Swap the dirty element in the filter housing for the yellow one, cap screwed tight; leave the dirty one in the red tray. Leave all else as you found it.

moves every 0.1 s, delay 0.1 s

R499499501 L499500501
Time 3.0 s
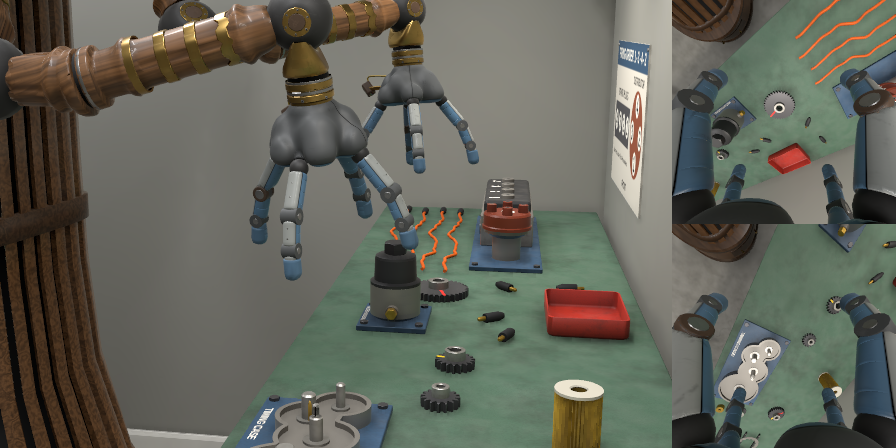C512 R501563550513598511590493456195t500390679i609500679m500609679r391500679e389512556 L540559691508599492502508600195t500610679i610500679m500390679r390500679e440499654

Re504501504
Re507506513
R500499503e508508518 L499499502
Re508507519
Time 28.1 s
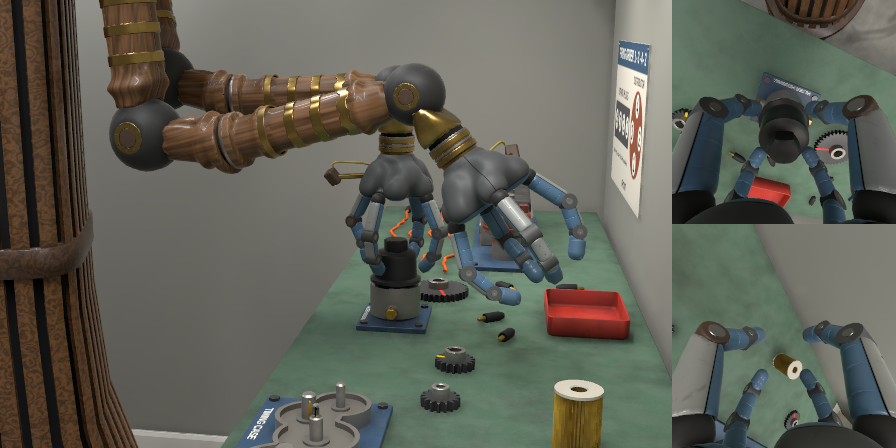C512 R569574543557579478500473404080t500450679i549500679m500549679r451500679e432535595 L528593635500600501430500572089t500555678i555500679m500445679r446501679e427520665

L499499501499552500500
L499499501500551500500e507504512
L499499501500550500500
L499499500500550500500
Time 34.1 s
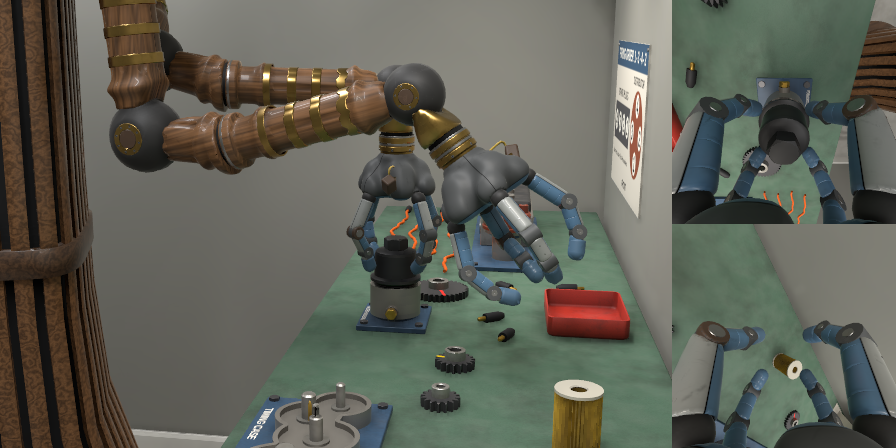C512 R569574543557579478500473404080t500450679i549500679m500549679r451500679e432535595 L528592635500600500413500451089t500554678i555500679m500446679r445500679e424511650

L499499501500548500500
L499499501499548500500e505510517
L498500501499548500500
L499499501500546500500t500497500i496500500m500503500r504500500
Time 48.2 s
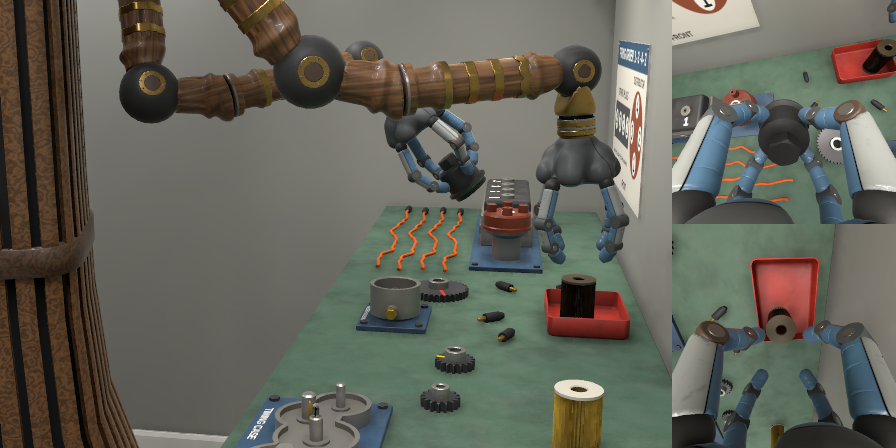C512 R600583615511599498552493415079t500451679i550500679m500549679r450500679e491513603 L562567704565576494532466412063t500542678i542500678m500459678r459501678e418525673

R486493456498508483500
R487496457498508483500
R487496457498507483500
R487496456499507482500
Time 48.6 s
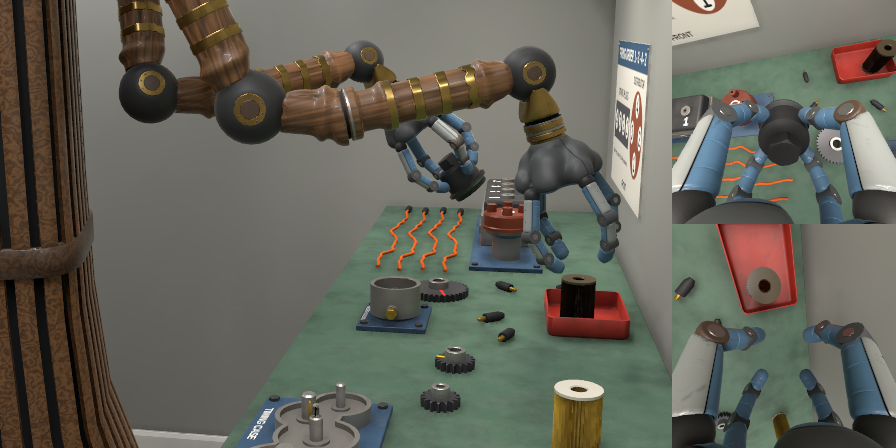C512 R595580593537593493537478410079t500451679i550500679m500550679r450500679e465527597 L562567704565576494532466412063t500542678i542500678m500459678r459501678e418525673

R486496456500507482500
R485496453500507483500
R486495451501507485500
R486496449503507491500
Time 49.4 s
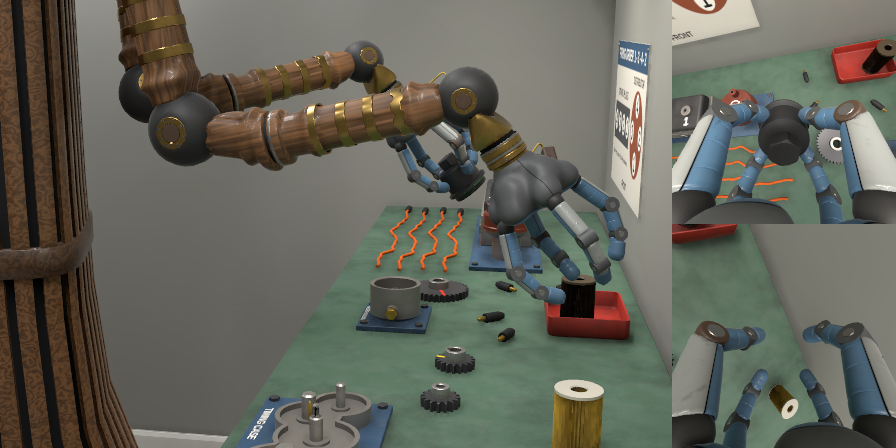C512 R586577553554583489513479403079t500451679i550500679m500550679r450500679e447533593 L561567704565576494532466412063t500542678i542500678m500459678r459501678e418525673

R491497456507507516500
R490497457506507517500
R489497457505507517500
R490497457505507517500e542477471
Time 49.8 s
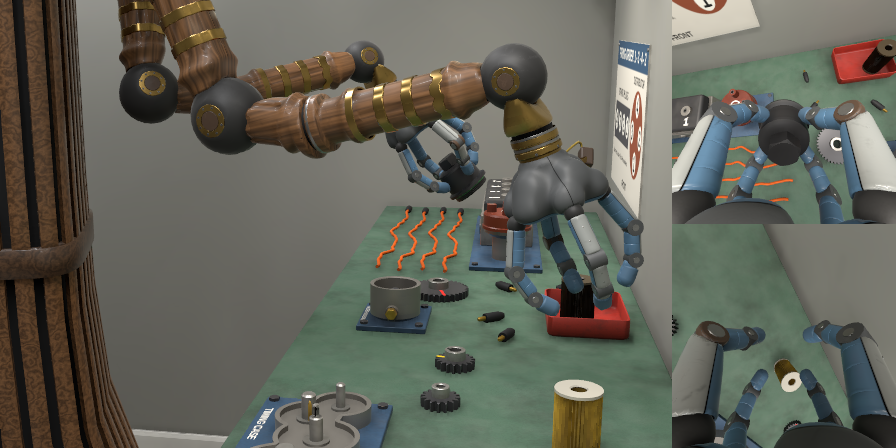C512 R580578531529596494505492400079t500451679i550500679m500550679r450500679e468525582 L562567704565576494532466412063t500542678i542500678m500459678r459501678e418525673

R491497457505507517500
R491499459503507516500
R492501465503506514500
R493508476502505510500
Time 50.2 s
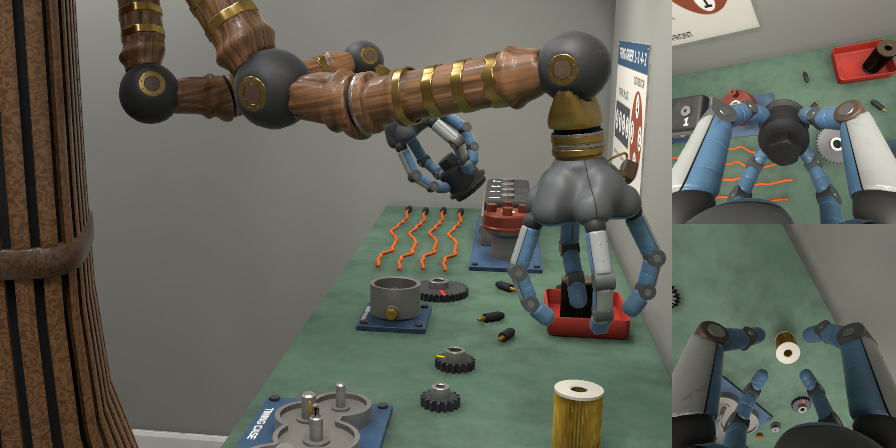C512 R576578513505600500496500400079t500451679i550500679m500550679r450500679e483514569 L562567704565576494532466412063t500542678i542500678m500459678r459501678e418526673

R496513487500503506500
R497511496
hold
R498499502
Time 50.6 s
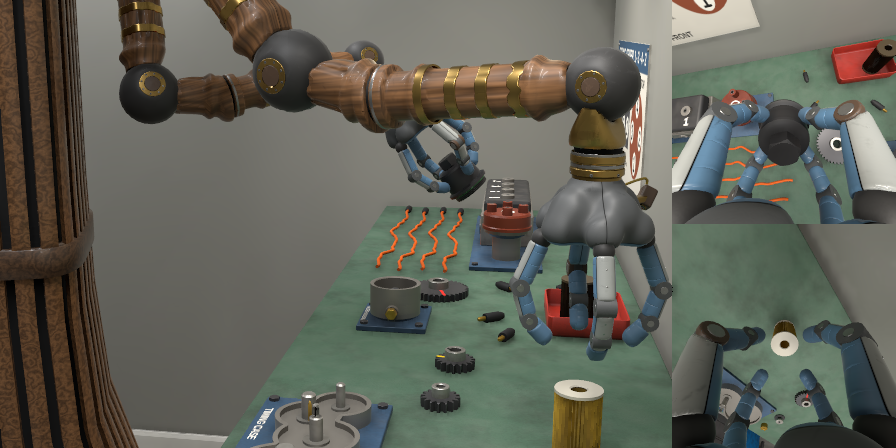C512 R575583509500600500493500400079t500451679i550500679m500550679r450500679e487510566 L562567704565576494532466412063t500542678i542500678m500459678r459501678e418526673

hold
hold
hold
Lt501479491i469501485m500529487r530502486
hold
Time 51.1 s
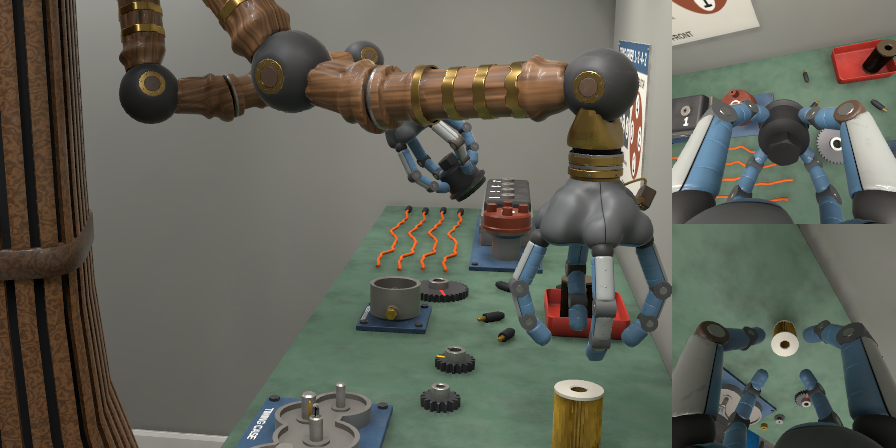C512 R575583509500600500493500400079t500451679i550500679m500550679r450500679e487510566 L562567704565576494532466412063t500542678i542500678m500459678r459501678e418526673

R499498501
hold
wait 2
R496505498
R493513494
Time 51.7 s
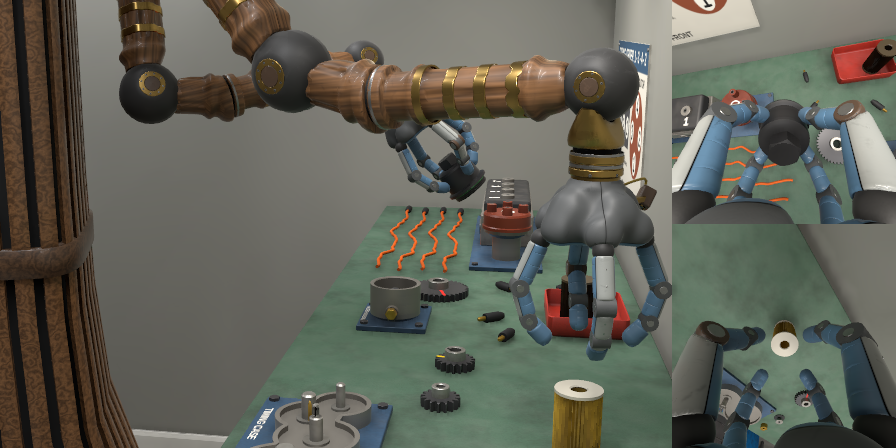C512 R575584509500600500493500400079t500451679i550500679m500550679r450500679e487510566 L562567704565576494532466412063t500541678i542500678m500459678r459501678e418526673

R493520495
R496525497
R498525499
R498522501t500502500i497500500m500497500r503500500
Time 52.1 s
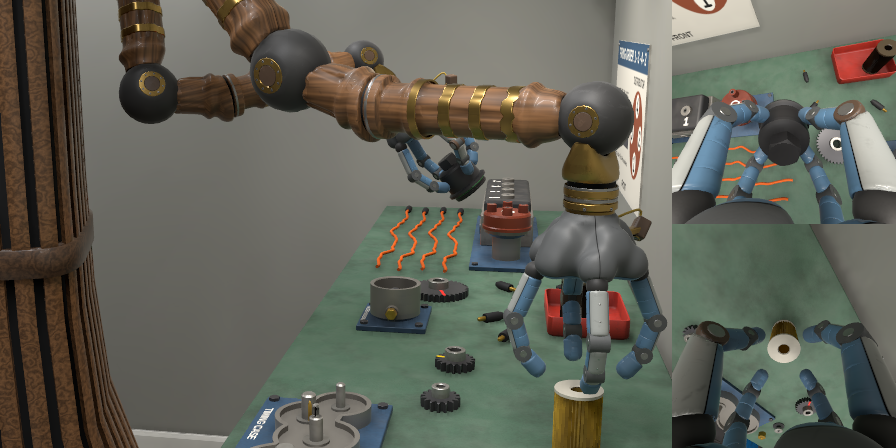C512 R573593507500600500493500400079t500451679i550500679m500550679r450500679e486510565 L562567704565576494532466412063t500541678i542500678m500459678r459501678e418526673

R498517502t500508500i492500500m500491500r509500500
R499512501t500511500i488500500m500488500r512500500
R499505501t500511500i488500500m500488500r513500500
Rt500511500i488500500m500487500r513500500
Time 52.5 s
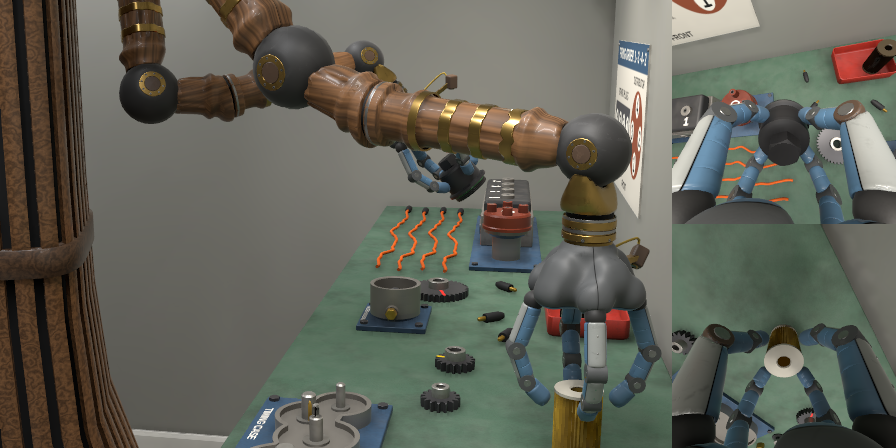C512 R573601507500600500493500400062t500459679i541500679m500541679r459500679e487509564 L562567704565576494532466412063t500541678i542500678m500459678r459501678e418526673

Rt500511501i488500500m500487500r513500500
Rt500503500i498500499m500498499r503500499
Rt500507495i487500493m500486492r514500492
Rt500515490i475500486m500474485r526500485
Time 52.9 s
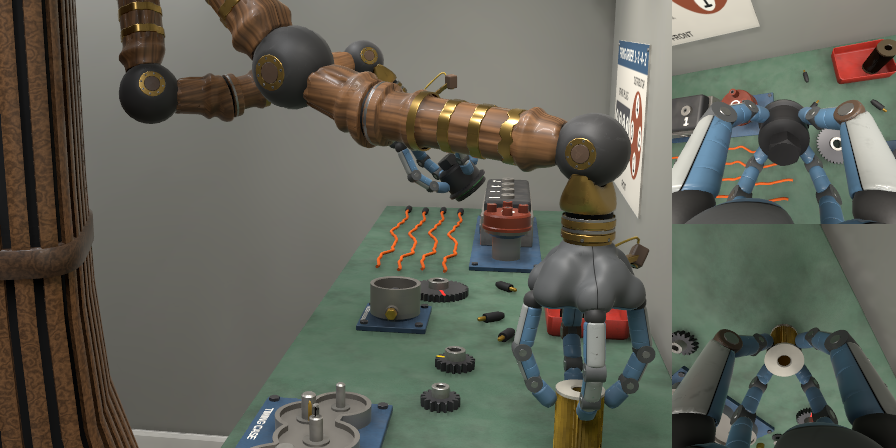C512 R573601507500600500493500400052t500465680i536500680m500536681r464500681e487509564 L561567704565576494532466412063t500541678i542500678m500459678r459501678e418526673

Rt500521488i468500482m499467481r533500481
Rm499469483r531500483
R498493501i470501484m499470484
R498484501
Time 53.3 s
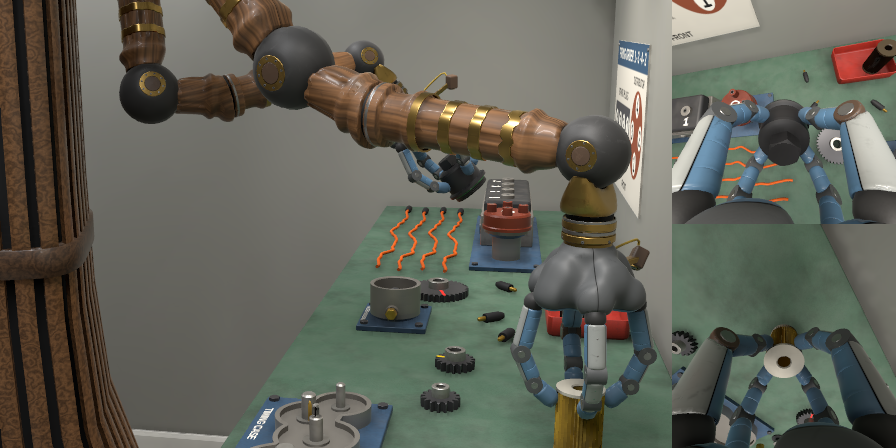C512 R573600507500600500493500400049t500465678i535499678m501534678r466500678e487509564 L562567704565576494532466412063t500541678i542500678m500459678r459501678e418526673

R498473502
R497463504500499499500
R495463511500498497500
R491470522499496493500
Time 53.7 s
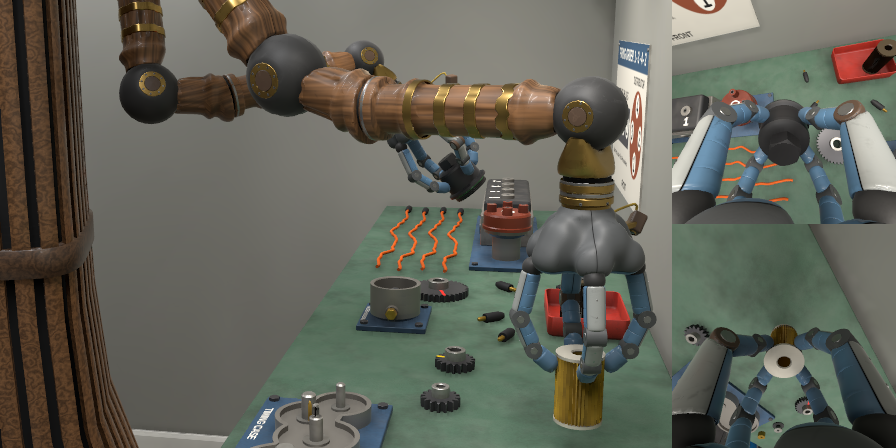C512 R573586509503600499495499400049t500466678i534500678m501534678r466500678e483513568 L562567704565576494532466412063t500541678i542500678m500459678r459501678e418526673

R487477531497494491500
R484485537496493489500
R482491542496492487500
R480495545496492486500
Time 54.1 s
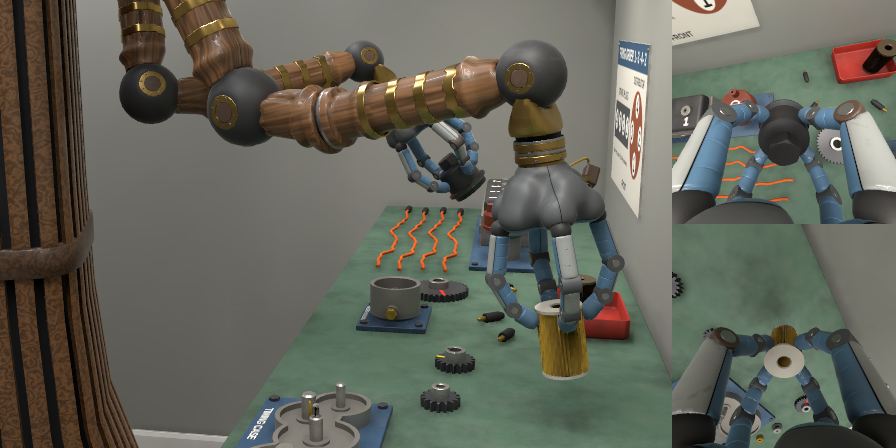C512 R568580522517598495503495400049t500466678i534500678m501534678r466500678e470523577 L562567704565576494532466412063t500541678i542500678m500459678r459501678e418526673

R481495546495491485500
R481495547494491485500
R481495547494492485500
R482495547494492485500 Li469502486m501529487r530501487
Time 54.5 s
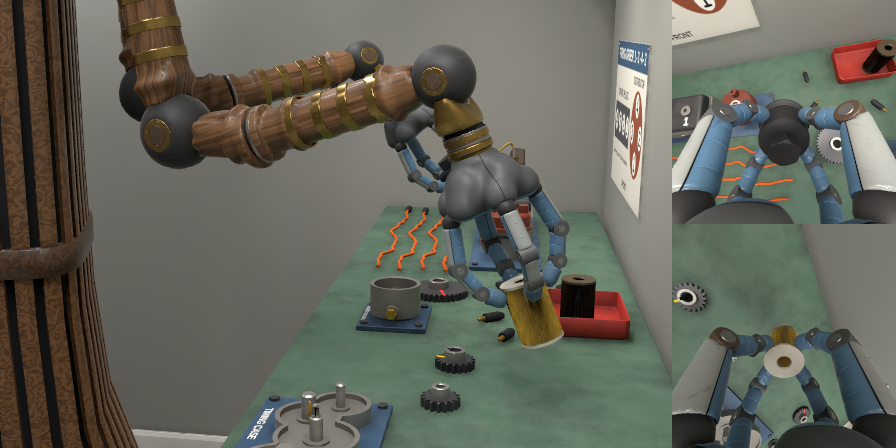C512 R560577544542590490515482403049t500466678i534500678m501534678r466500678e437534593 L562567704565576494532466412063t500541678i542500678m500459678r459501678e418526673

R481495547493492486500
R481495548492492487500
R481496549492492489500
R481497550494491494500
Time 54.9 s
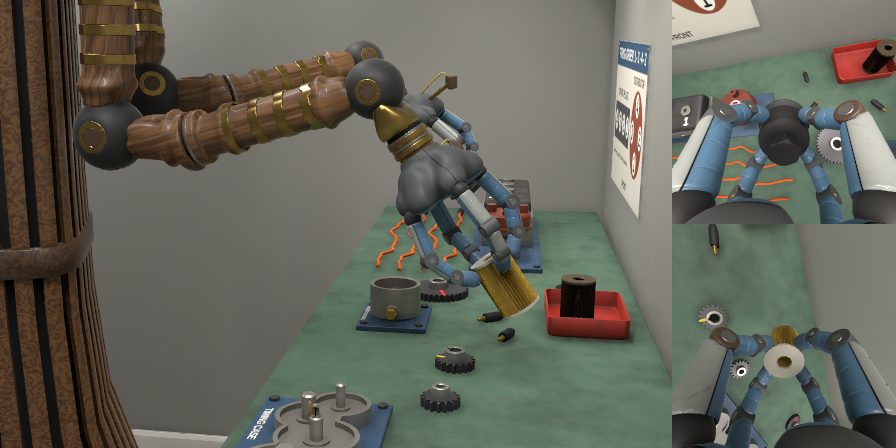C512 R553574564559580486522468408049t500466678i534500678m500534678r466500678e412535600 L561567704565576494532466412063t500542678i542500678m500459678r459501679e418526673

R481497550495491500500e473496509
R483498549496492506500
R484500548497493512500i470501484m498470484r530499484
R484500547498492515500
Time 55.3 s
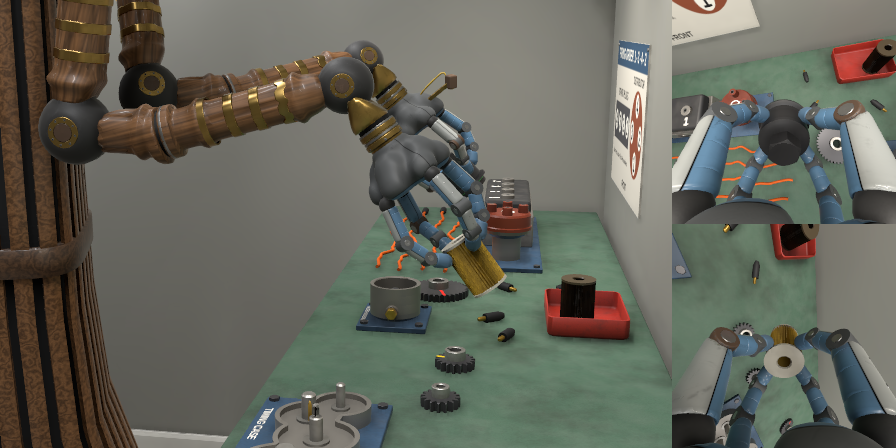C512 R546574583556582488533464413049t500466678i534500678m500534678r466500678e404533603 L561567704565576494532466412063t500542678i542500678m500459678r459501679e418526673

R485499545499492516500
R485500545500492517500
R484500545500492517500
R484500545501491517500
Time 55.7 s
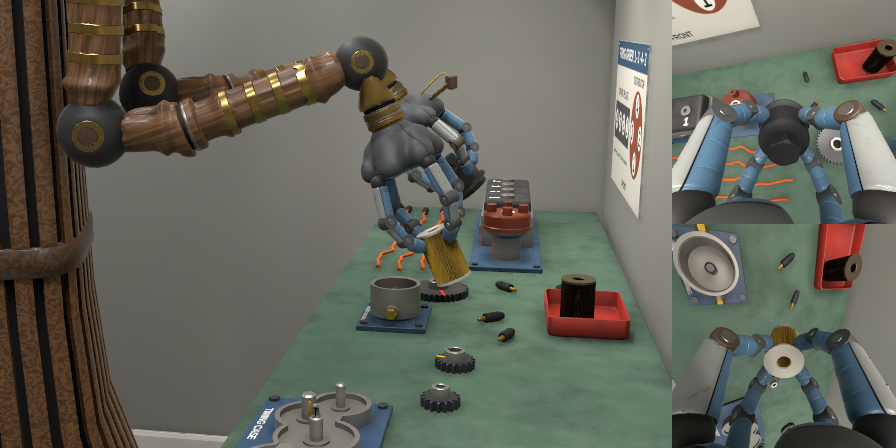C512 R539575603537592492551472419049t500466678i534500678m500534678r466499678e411535602 L562567704565576494532466412063t500542678i542500678m500459678r459501679e418526673

R485500546501491517500
R485501545502491517500
R485501544502491516500
R487505539502493514500
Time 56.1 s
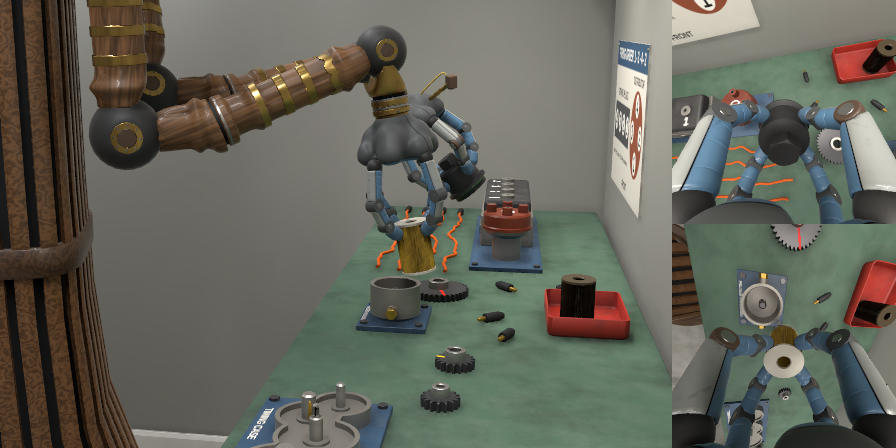C512 R531576626512599497568489427049t500466678i534500678m500534678r466499678e426535601 L562567704565576494532466412063t500542678i542500678m500459678r459501679e418526673

R489511532503494512500
R493515520502496508500
R496515509501498504500
R498509503
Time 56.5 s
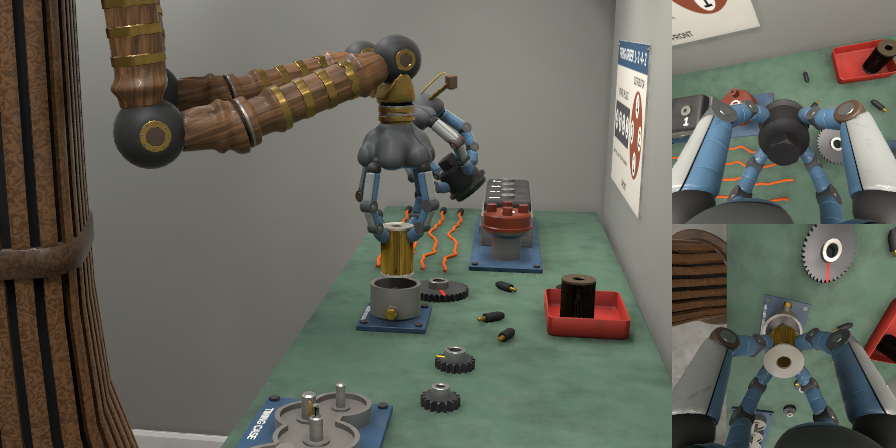C512 R528582635500600499573499432049t500466678i534500678m500534678r466499678e432535602 L562567704565576494532466412063t500542678i542500678m500459678r459501679e418526673

R499503500
hold
hold
hold
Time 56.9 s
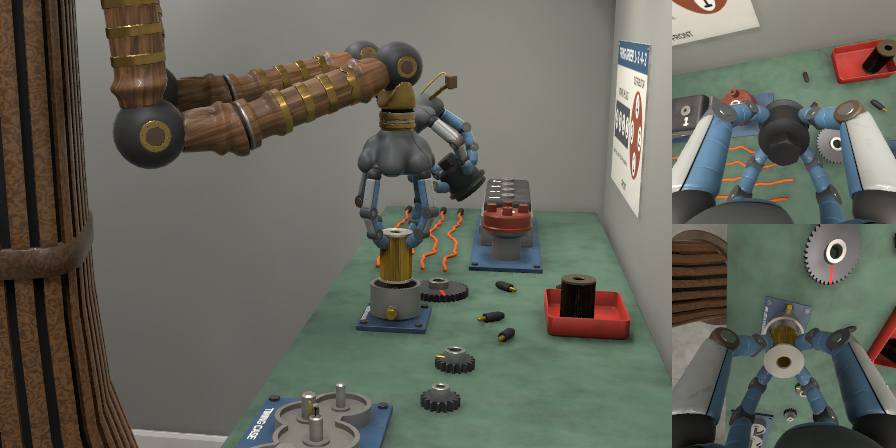C512 R528583635500600500573500432049t500466678i534500678m500534678r466499678e432535602 L562567704565576494532466412063t500542678i542500678m500459678r459501679e418526673

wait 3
Lt501479490i469503485m502528487r530500486
Rm500471485r530500484
R499500500
hold
hold
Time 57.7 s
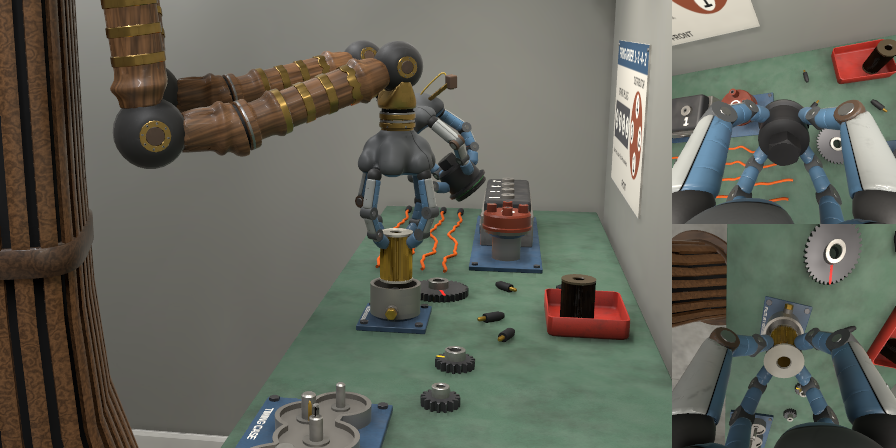C512 R528583635500600500573500432049t500466678i534500678m500534678r466500678e432535602 L562567704565576494532466412063t500541678i542501678m500458678r459500678e418526673

R498501500
R498503500
R499504499
R499504499
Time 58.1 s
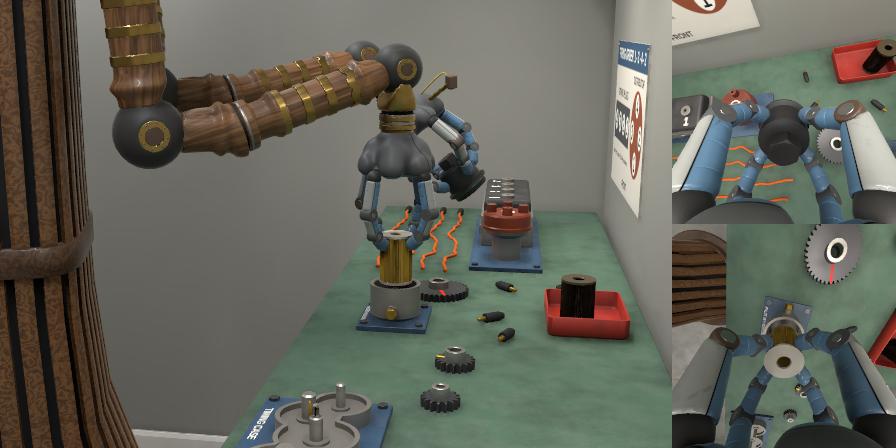C512 R528584635500600500573500432049t500466678i534500678m500534678r466500678e431535602 L562567704565576494532466412063t500541678i542501678m500458678r459500678e418526673

R498504500
R498504501
R499504501
R499504501
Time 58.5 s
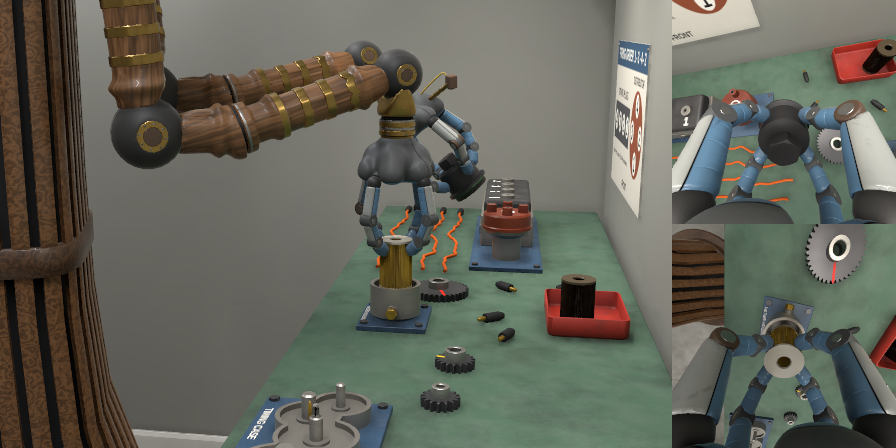C512 R528586635500600500573500432049t500466678i534500678m500534678r466500678e431535602 L562567704565576494532466412063t500541678i542501678m500458678r459500678e418526673

R499504500
R499504500 Lt501479491i469501486m500528487r530502486
R498505500
R498505500
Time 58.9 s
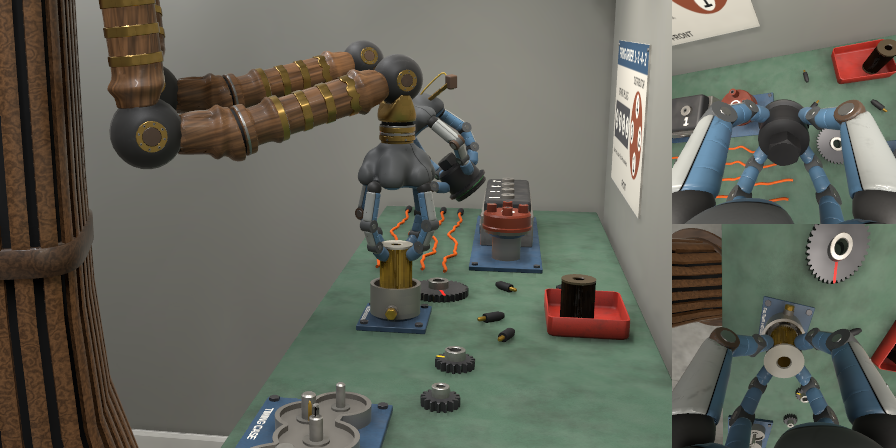C512 R528588635500600500573500432049t500466678i534500678m500534678r466500678e430535602 L562567704565576494532466412063t500541678i542501678m500458678r459500678e418526673

R499504501
R499503501
R499504500
R499505500
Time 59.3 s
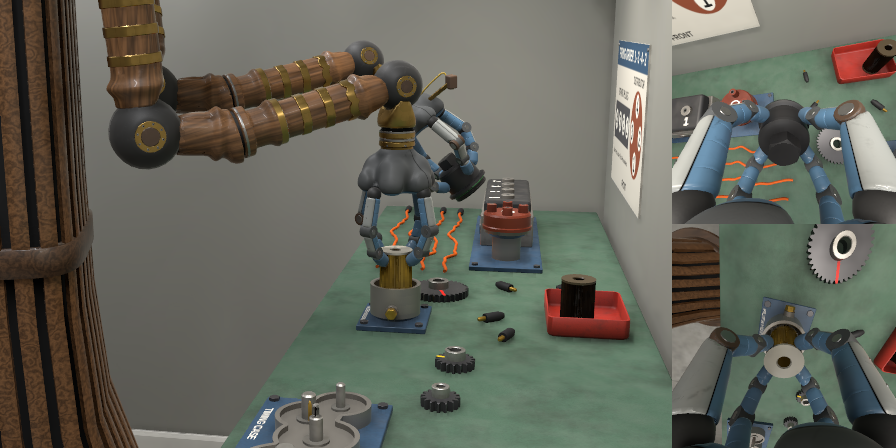C512 R528591635500600500573500432049t500466678i534500678m500534678r466500678e430535602 L562567704565576494532466412063t500541678i542500678m500458678r459501678e418526673

R499504500
R499504501
R499504501
R499504501
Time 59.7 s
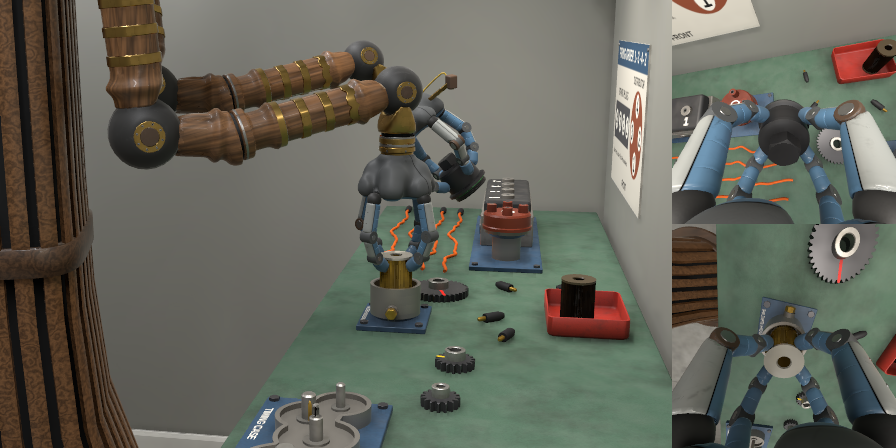C512 R528594635500600500573500432049t500466678i534500678m500534678r466500678e430535602 L562567704565576494532466412063t500541678i542500678m500458678r459501678e418526673

R499504500
R498504500
hold
Ri471499485
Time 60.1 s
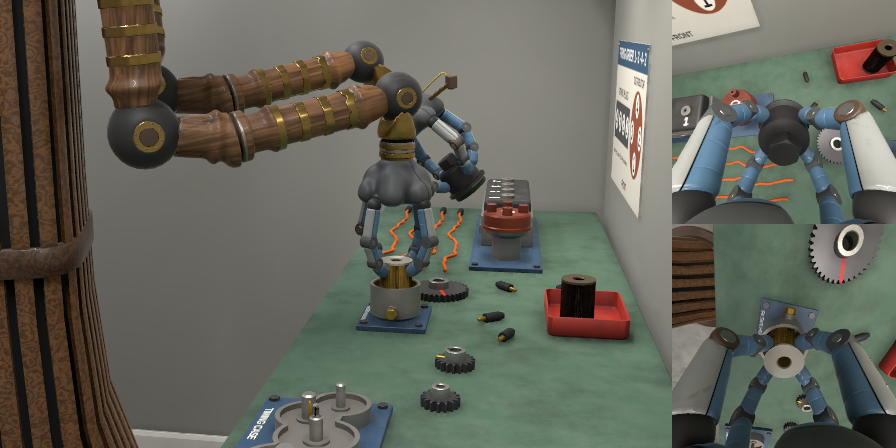C512 R528595635500600500573500432049t500466678i534500678m500534678r466500678e429535602 L562567704565576494532466412063t500541678i542500678m500458678r459501678e418526673

R499501500
hold
Rt500516492i476500488m499476488r525500488
R499500501t500506497i490500496m499490496r510500496
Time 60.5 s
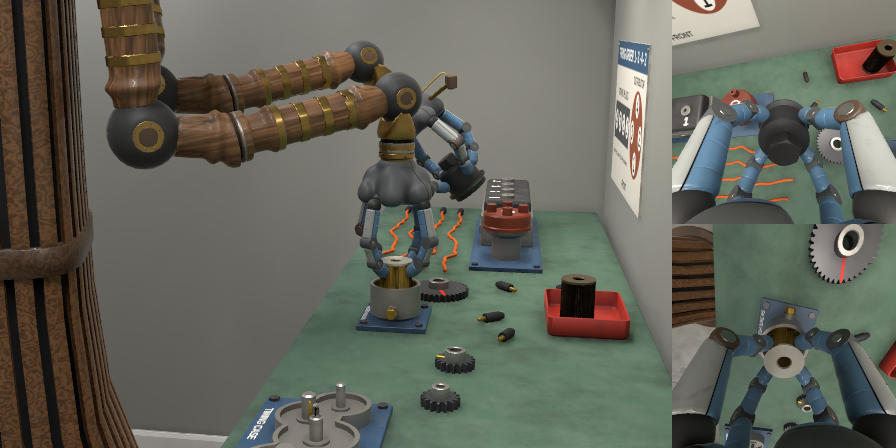C512 R528595635500600500573500432049t500466678i535500678m500534678r466500678e429535602 L562567704565576494532466412063t500541678i542500678m500458678r459501678e418526673

R499499501t500499500i501500500m500501500r499500500
Rt500499500
R498498500t500499500i501500500m500502500r499500500
R498491500t500498500i502500500m500502500r498500500
R499483500t500495500i505500500m500506500r494500500
R500473499t500488500i512500500m500511500r487500500
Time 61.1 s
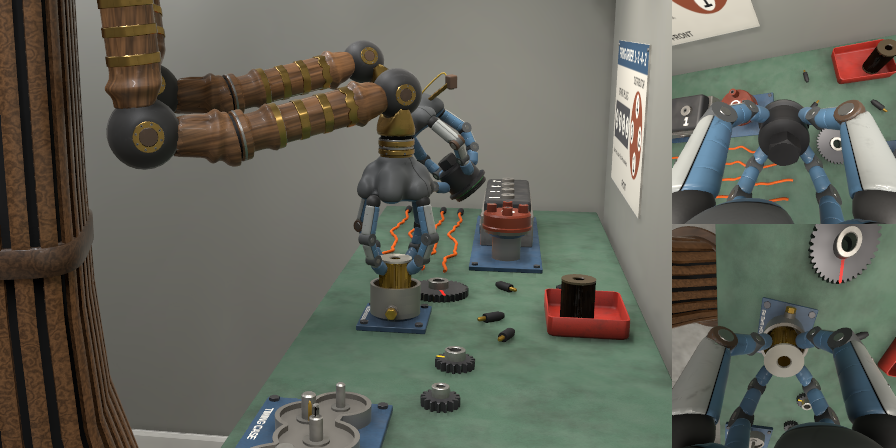C512 R527593635500600500573500432055t500463678i537500678m500537679r463500679e429535602 L562567704565576494532466412063t500541678i542500678m500458678r459501678e418526673

R502467496500501499500t500489501i512500500m500511500 L498499499
R508468485500504494500m500508500 L495499493500500501500
R515473472500507489500 L491500485499501503500
R519482463500508486500t500499500 L487501475499502505500
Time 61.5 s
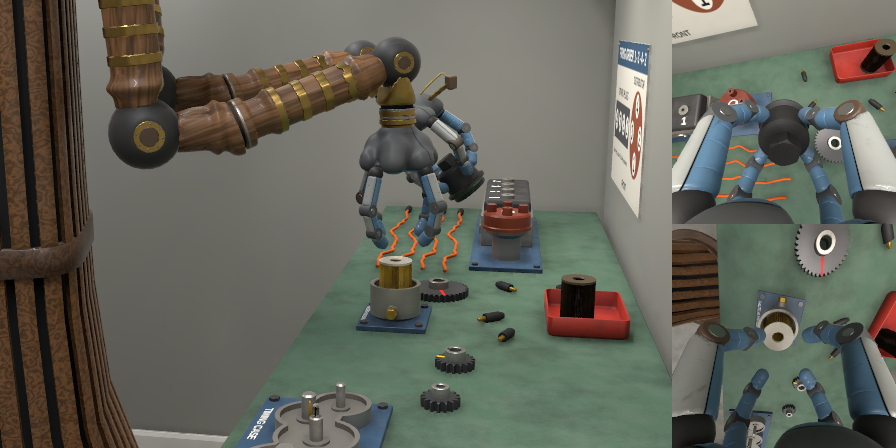C512 R532578628509600500569494428078t500451679i550500678m500549679r451500679e428535601 L560567701563577493532466412063t500541678i542500678m500458678r459501678e417525671

R521489460500509485500 L483502467499503506500
R521493459500510485500 L481502460499504508500e495493484
R522493460501509484500 L480503457500503511500e498491483
R522493460501509483500 L479503456501503512500
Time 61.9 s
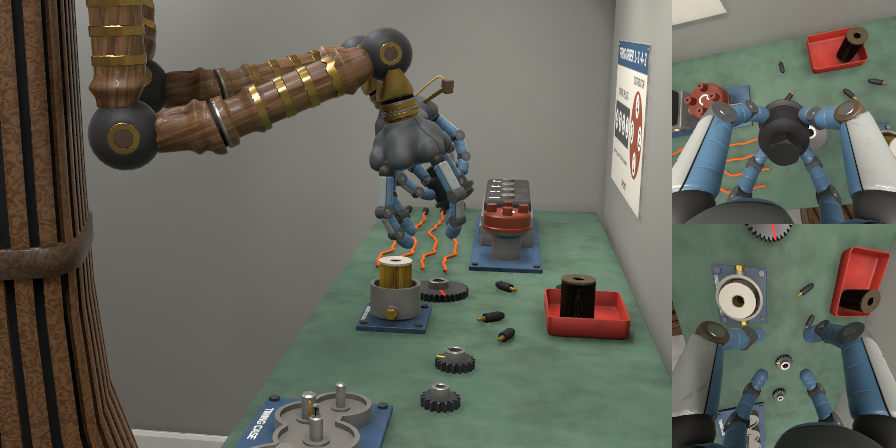C512 R542574610531595498555481419079t500451679i550500678m500549679r451500679e421535601 L552569684553584490532469410063t500541678i542500678m500458678r459501678e414521664

R523493460501509483500 L478503456502503513500
R523493459502509484500 L479503455503503515500
R524493458502509485500 L479503455504503515500
R524493457502509487500 L479503455504503515500
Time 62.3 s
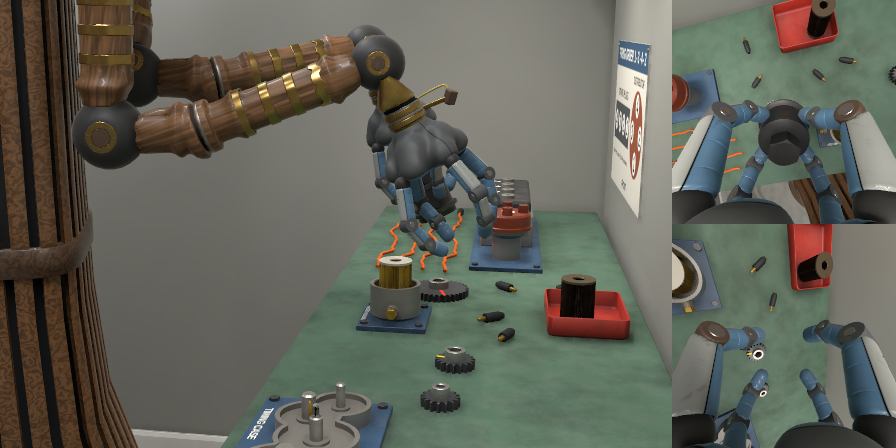C512 R552572594549587496540473413079t500451679i550500678m500549679r450500679e417535601 L543571666537593492533478408063t500541678i542500678m500458678r459501678e414517656

R524493457501510489500 L479503456504503515500
R524493458501510491500 L480502456504503516500
R524492460501509493500 L480503457504503515500
R521493466500508495500 L482505462503502513500
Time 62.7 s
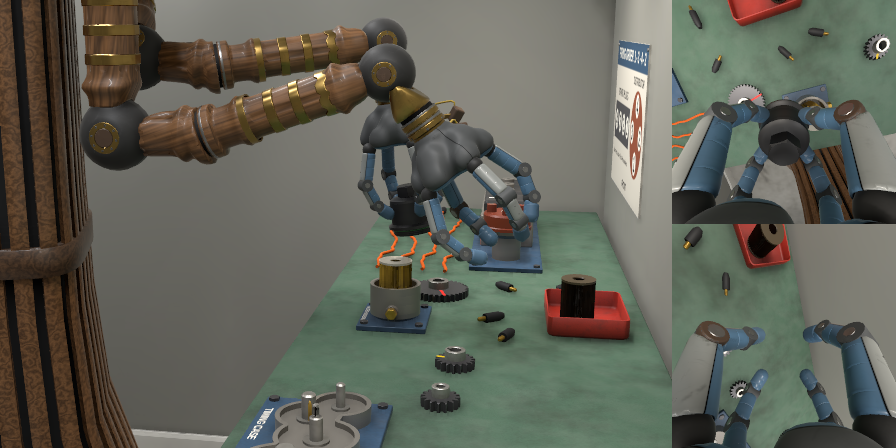C512 R565568572560579489522471407079t500451679i550500678m500549679r450500679e422535599 L532573644512599498532494405063t500541678i542500678m500458678r459501678e420507644

R516494473500506496500 L485509470502502511500i469502485m501528487r530500486
R508496485500504497500 L490512481501501507500
L494514492500500503500
L496509499
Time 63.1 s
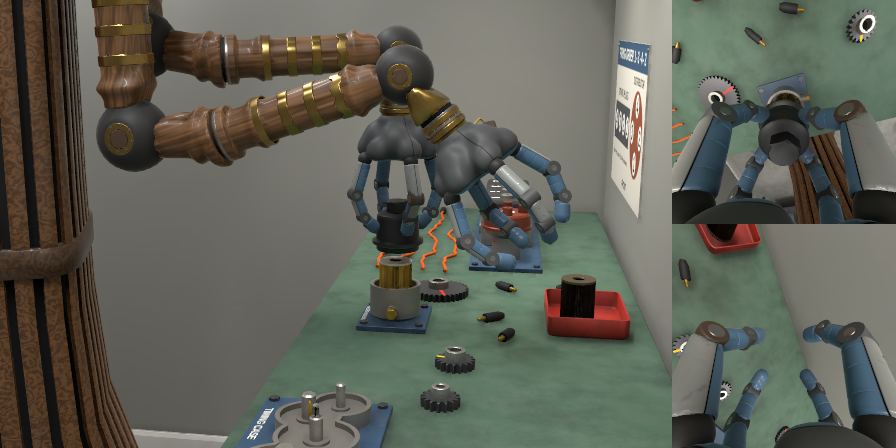C512 R570567564563577486515471406079t500451679i550500678m500549679r450500679e426535598 L528578635500600501531500405063t500541678i542500678m500458678r459501678e423503641

hold
hold
hold
hold
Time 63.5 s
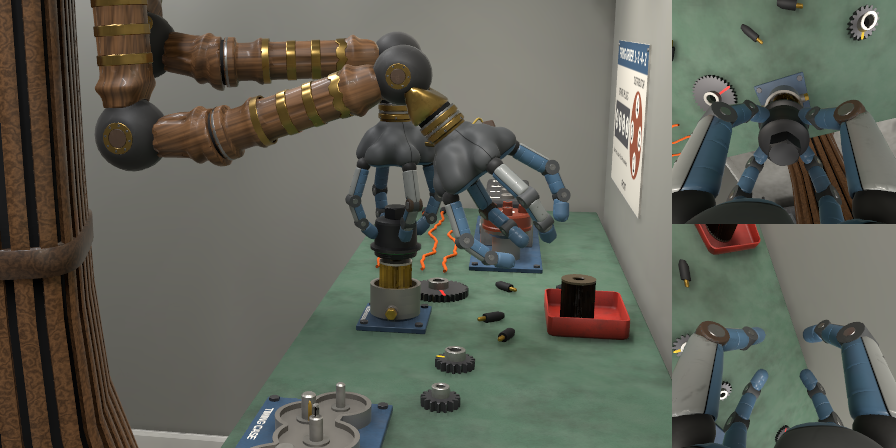C512 R570567565563576486515470406079t500451679i550500678m500549679r450500679e426535598 L528579635500600500531500405063t500541678i542500678m500458678r459501678e423504641

hold
L499499501
hold
hold
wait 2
